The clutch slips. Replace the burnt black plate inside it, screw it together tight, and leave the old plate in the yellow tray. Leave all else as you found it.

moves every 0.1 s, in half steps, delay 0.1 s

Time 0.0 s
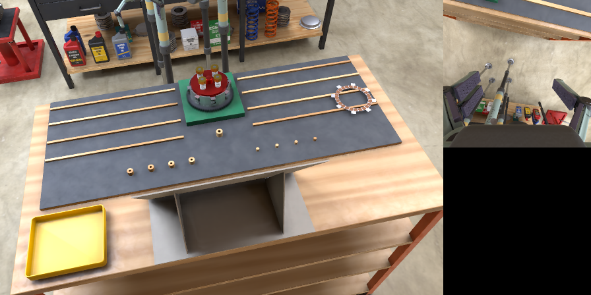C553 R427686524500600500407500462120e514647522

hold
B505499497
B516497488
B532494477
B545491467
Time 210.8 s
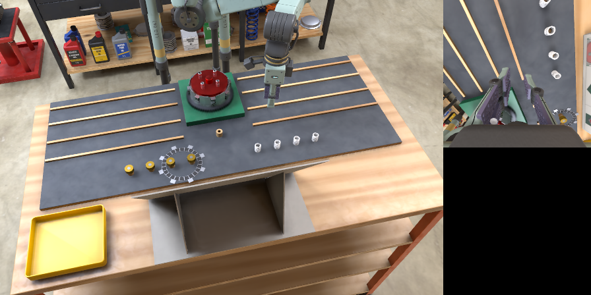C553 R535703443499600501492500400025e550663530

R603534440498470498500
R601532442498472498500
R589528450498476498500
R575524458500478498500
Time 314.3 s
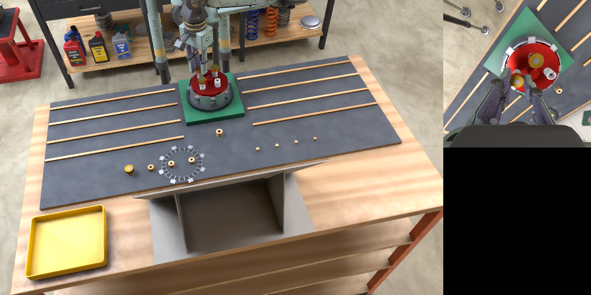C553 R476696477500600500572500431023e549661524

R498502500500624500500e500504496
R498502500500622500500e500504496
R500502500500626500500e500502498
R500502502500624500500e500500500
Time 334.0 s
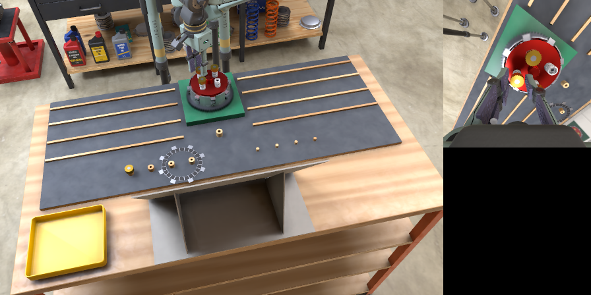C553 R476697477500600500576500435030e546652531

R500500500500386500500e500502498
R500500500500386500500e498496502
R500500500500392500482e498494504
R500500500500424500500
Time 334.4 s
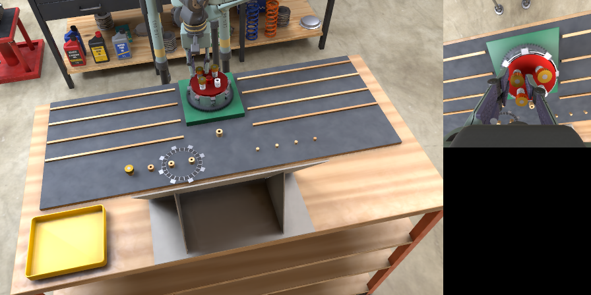C553 R476697477500600500598500520029e546651532

R500500500500470500500
R500500500500534500500e510528478
R500500500500586500500
R500500500500612500500e517566450
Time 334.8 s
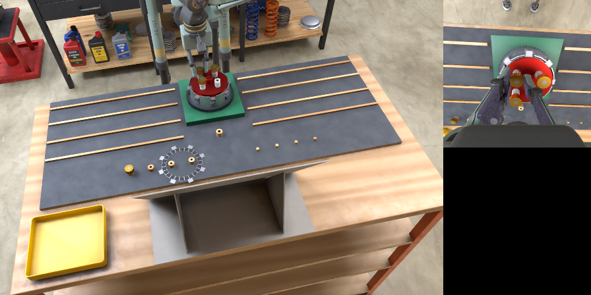C553 R476697477500600500600500506023e548656528

R500500500500618500500e509542468
R500500500500618500500e502516488
R500500500500616500500e500500500
R500500500500616500500e500496504
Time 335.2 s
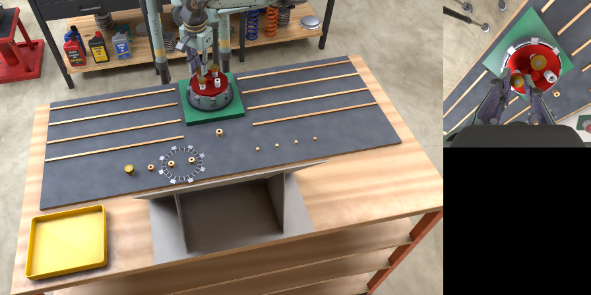C553 R476697477500600500578500437023e549661524

R500500500500616500500e500496504
R500500500500614500500e500504498
R500500502500616500500e500502500
R500500500500616500500e500498502
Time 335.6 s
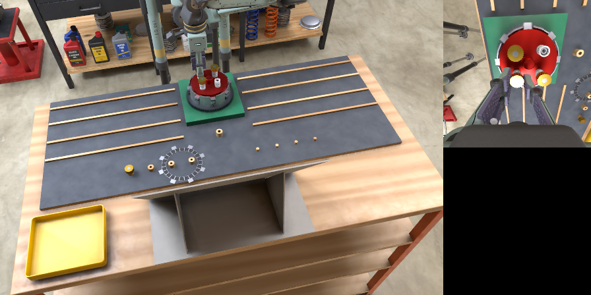C553 R476697477500600500494500400023e549661524

R500500500500616500500e500498500
R500500500500614500500e500502498
R500500500500618500500e500502498
R500500500500616500500e500496504
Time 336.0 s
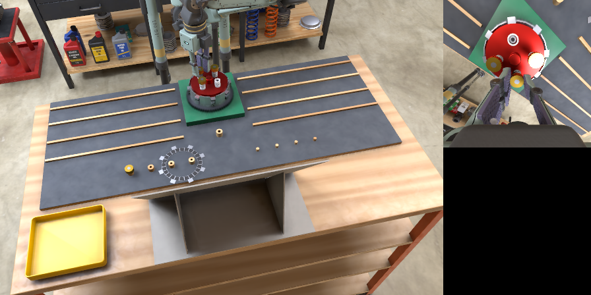C553 R476697477500600500422500438023e549661524

R500500500500616500500e500500500
R500500500500614500500e500504496
R500500500500618500500e502504498
R500500500500616500500e502510492
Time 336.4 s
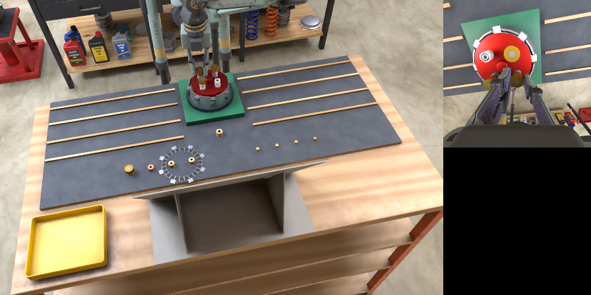C553 R476697477500600500401500516023e549661524

R500500500500610500500e502518486
R500500500500572500500
hold
hold
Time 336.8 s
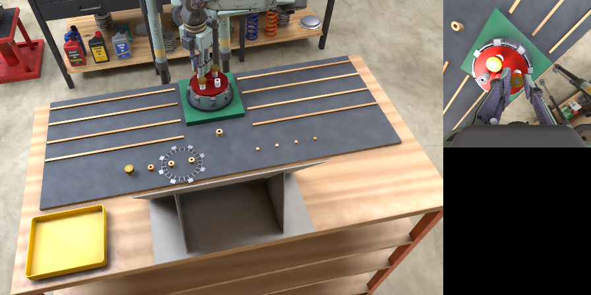C553 R476697477500600500423500563023e549665521

hold
R500500500500500500510
R500500500500500500508
hold
hold
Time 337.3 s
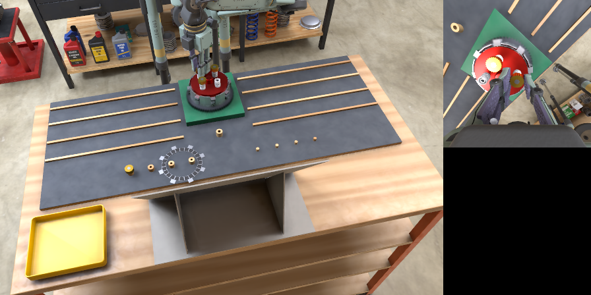C553 R476697477500600500423500563027e549665521

R500490500
R500472500
R496460492500494500500e490472498
R486458480500484500500e482458492
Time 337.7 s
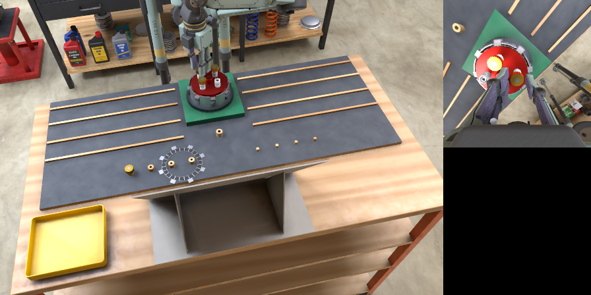C553 R476694477500600500422500563031e548662521

R473472459500464500500e470446481
R459492435500440500500e457434469
R448506415500426500500e451450443
R442514407498428500500e448478419
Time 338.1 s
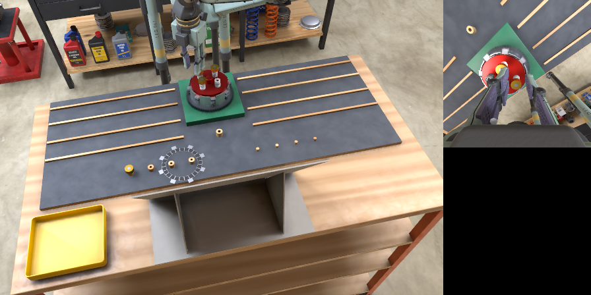C553 R469689466500600501406500535031e540650514

R442520411498428500500e452504411
R450522423498420500500e460518419
R453524429498412500500e459510433
R454528425498410500500e455514435
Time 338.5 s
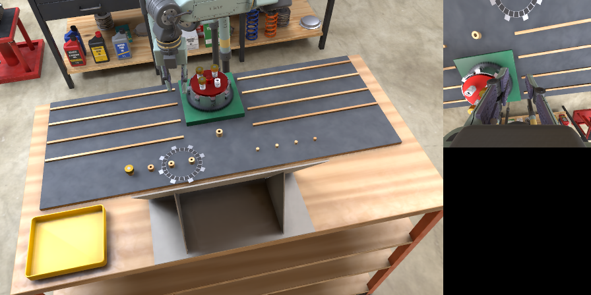C553 R459692451500600501401500488031e532651500

R446532415498408500500e443510433
R442536411498410500500e439524427
R440536407498408500500e431520429
R438538405498406500500e425512436
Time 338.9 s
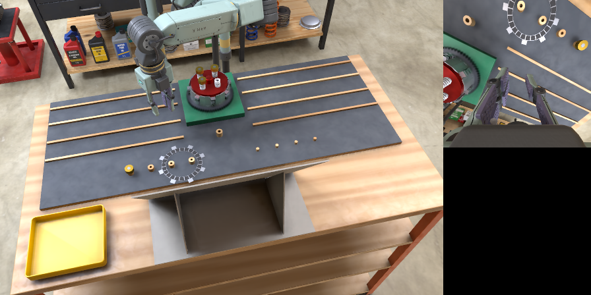C553 R449698434500600501428501431031e520653485

R440538405498406500500
R438538405496406500500
R442536411496414500500
R450532421498422500500
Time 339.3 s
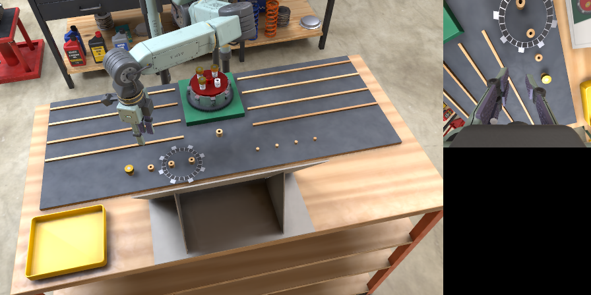C553 R434707412500600501495501400031e499656470

R459526435498438500500
R471518455498456500500
R482510476496474502500
R492506488
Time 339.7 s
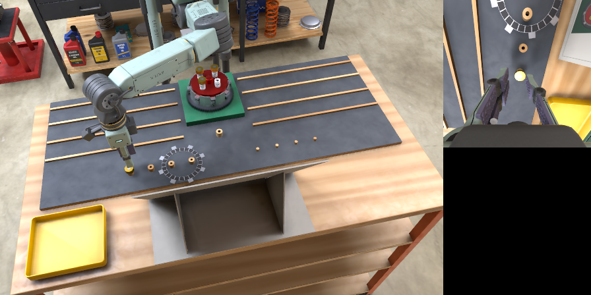C553 R427711400501600501534501406031e487659466

R500502496498498500500
R500502500
hold
R500508500
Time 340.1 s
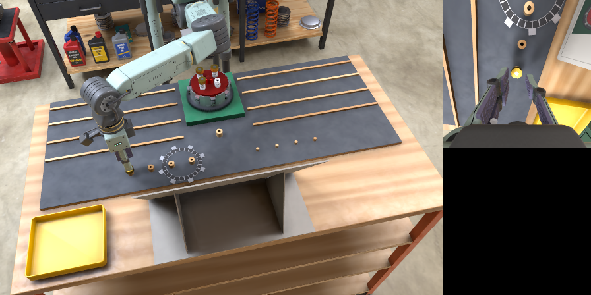C553 R426712399500600500537500407031e487659465

R502518500
R502526502
R500526502
R500522500
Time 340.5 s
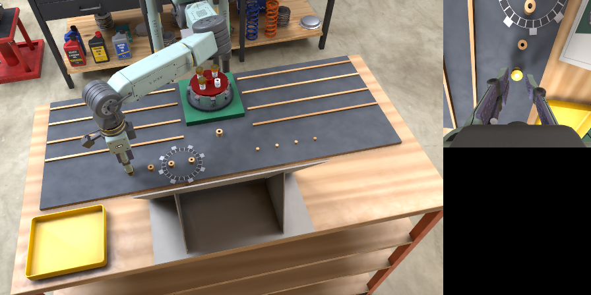C553 R427716399500600500537500407031e488661465

R500520500
R500518500
R500516500
R500512500
